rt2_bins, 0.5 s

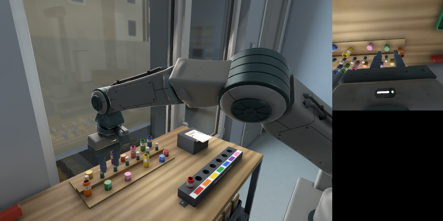R 356 -579 125, -1 -13 -99, 100 0 -1, 34. Base. Camera 610 -119 485, -70 -63 -33, -67 74 2

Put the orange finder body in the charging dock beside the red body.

0 169 90 108 124 128 128 175 128 128 128
